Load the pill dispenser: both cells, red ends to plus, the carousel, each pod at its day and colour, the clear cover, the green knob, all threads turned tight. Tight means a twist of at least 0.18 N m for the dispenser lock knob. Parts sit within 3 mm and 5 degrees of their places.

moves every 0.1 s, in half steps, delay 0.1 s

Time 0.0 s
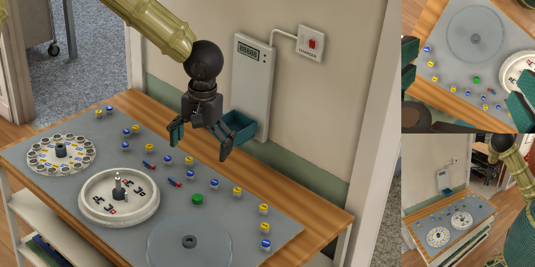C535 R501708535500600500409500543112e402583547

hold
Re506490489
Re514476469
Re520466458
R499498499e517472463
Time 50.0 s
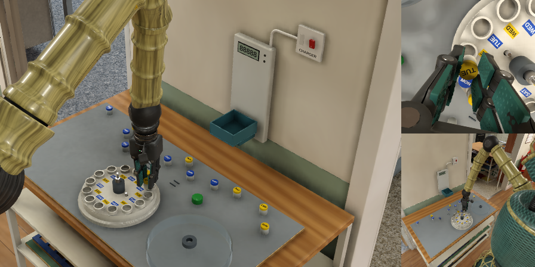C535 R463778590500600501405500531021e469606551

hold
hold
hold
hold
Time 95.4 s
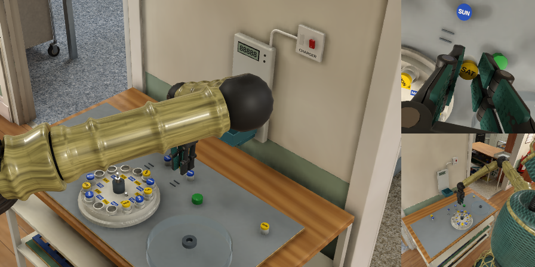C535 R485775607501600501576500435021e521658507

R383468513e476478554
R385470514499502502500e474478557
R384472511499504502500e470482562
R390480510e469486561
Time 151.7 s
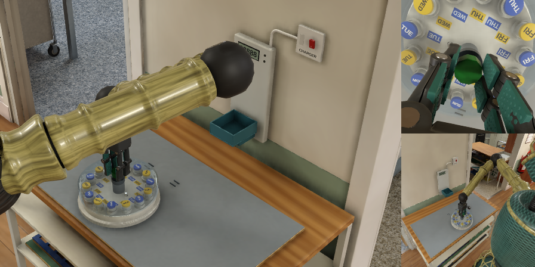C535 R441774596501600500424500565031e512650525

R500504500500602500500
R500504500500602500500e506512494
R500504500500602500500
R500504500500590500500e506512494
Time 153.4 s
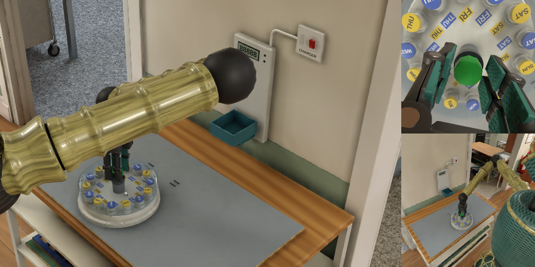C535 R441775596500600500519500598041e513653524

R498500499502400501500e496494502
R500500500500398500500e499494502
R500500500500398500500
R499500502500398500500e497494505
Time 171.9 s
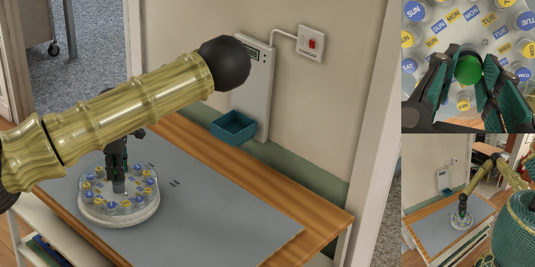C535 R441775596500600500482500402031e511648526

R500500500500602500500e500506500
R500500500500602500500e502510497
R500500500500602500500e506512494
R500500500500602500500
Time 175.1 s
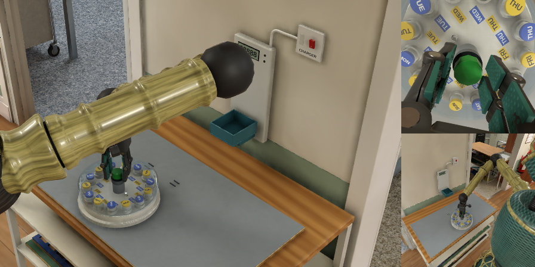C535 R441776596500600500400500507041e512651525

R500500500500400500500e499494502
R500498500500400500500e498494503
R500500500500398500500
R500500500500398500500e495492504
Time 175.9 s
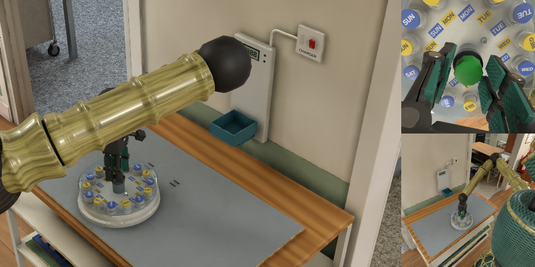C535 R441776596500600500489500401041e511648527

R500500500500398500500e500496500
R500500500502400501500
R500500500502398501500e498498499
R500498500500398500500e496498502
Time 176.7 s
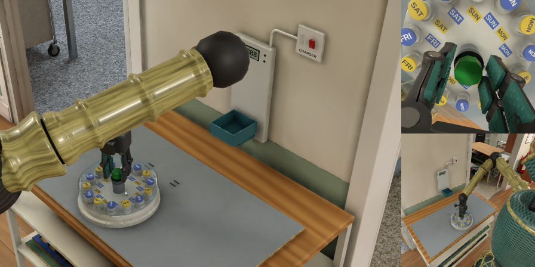C535 R441776596500600500599500483041e510646528

R500500500500418500500e500500500
R500498500500438500481
R498500499500466500500
hold
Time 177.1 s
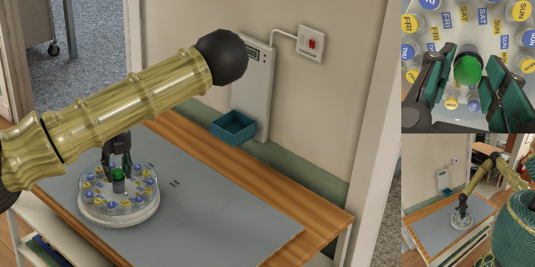C535 R441776596500600500590500543036e509645528

hold
R500500500500504500500
R500500500500528500500e502504497
R500500500500556500500
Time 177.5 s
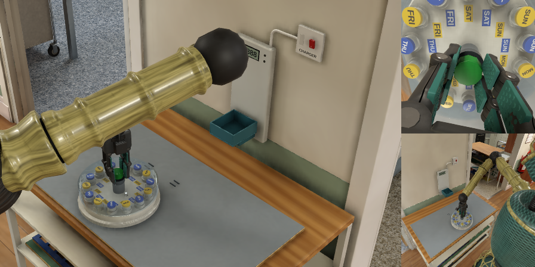C535 R441776596500600500588500547030e509645528

R500500500500580500500e500506500
R499500502500596500500e504508498
R499500502500604500500e504508498
R500500500500604500500e500506500
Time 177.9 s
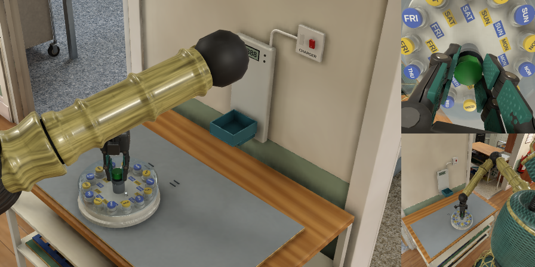C535 R441776596500600500600500493030e510646528

R500500500500606500500e501504498
R500500500500606500500e500506500
R500500500500604500500e500506500
R500500500500604500500e500508500
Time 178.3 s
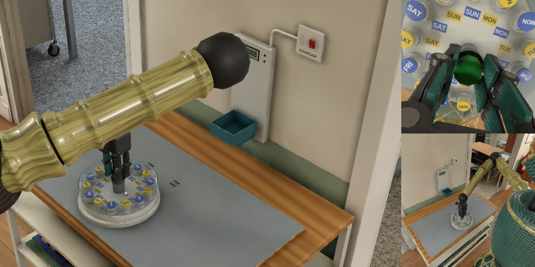C535 R441776596500600500566500425030e510647527

R500500500498606499500e503508499
R500500500498606499500
R500500500500604500500e500506500
R500500500500604500500e501510498
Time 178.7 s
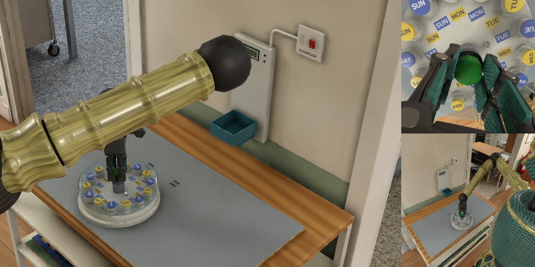C535 R441776596500600500493500400030e511648527

R500500500500606500500e505510496
R500500500500604500500
R500500500499604502500e501506498
R499500502499604502500e502510497
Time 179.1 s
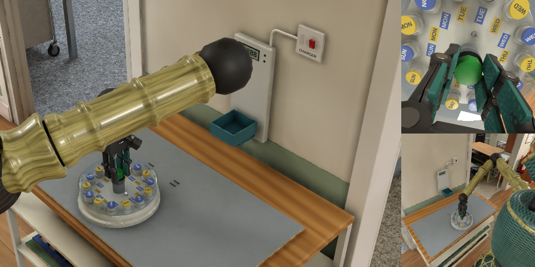C535 R441776596500600501425501434030e511649526

R500500500499604502500e502512497
R500500500499604502500e506510494
R500500500499606502500e506512494
R500500500499606502500e502510497
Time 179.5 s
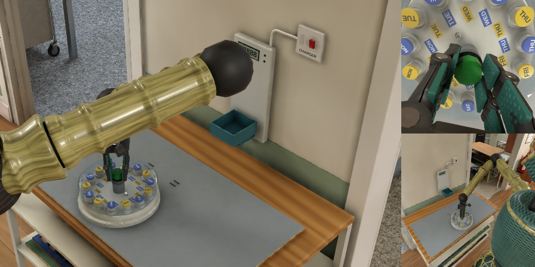C535 R441776596500600500400500506030e512651526

R500500500499602502500e503510495
R500500500500592500500
R500500500500578500500e505508496
R500500500500564500500
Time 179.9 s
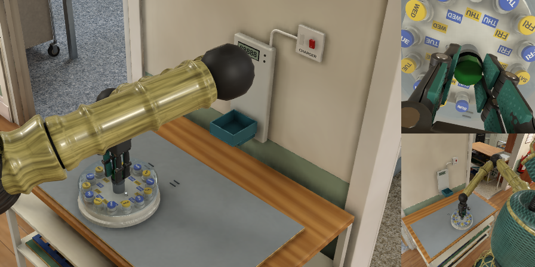C535 R441776596500600500430500572030e513652525

R500500500500552500500
R500500500500532500500
hold
hold
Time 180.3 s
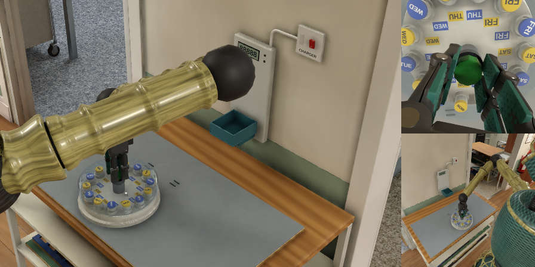C535 R441776596500600500460500591030e513652525

hold
hold
R500500500500504500518
hold
hold
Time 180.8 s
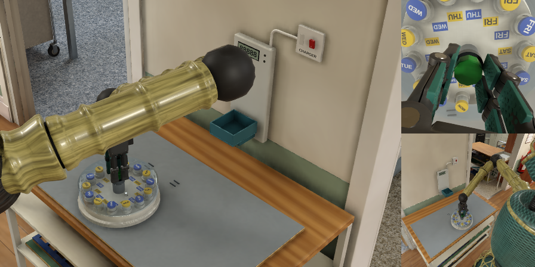C535 R441776596500600500461500592040e513652525

hold
R497492501e499502497
R497480501e500494493
R498462499e503480485
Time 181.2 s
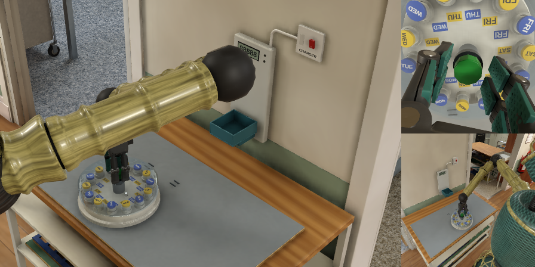C535 R441775596500600500462500592048e513653524

R499444497e502468479
R495432487e503460471
R488426468e502452461
R481424449e504452452
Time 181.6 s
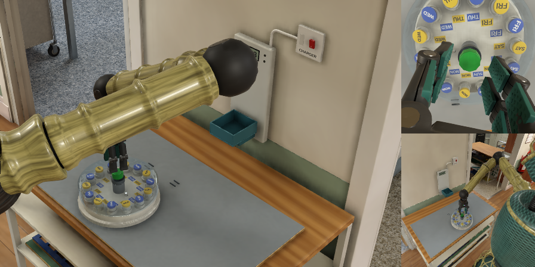C535 R440762594500600500462500592048e514646520

R478432437e507460447
R476442436e506466451
R479452442e503468456
R484464456e502478465
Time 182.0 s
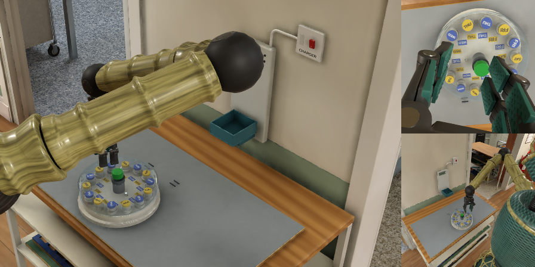C535 R436748581500600501462499592048e515637509

R488474468
R492486480
R497494493
hold
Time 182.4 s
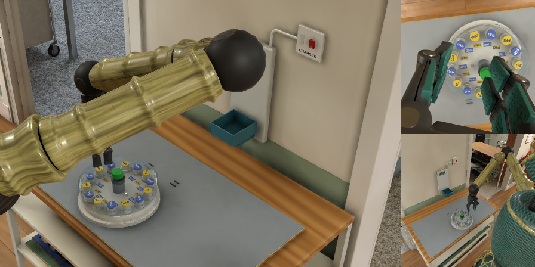C535 R434743575500600500462500592048e515633503

R499500502
hold
hold
hold
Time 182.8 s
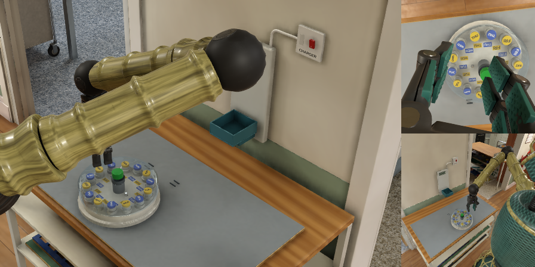C535 R434743575500600500462500592048e515633503

hold
hold
hold
hold
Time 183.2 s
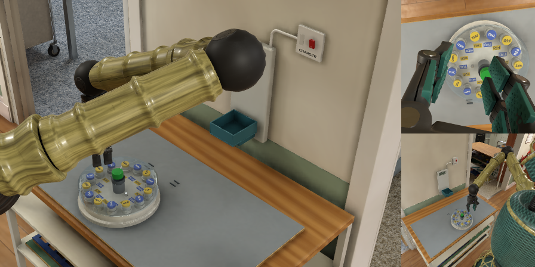C535 R434743575500600500462500592048e515633503

done
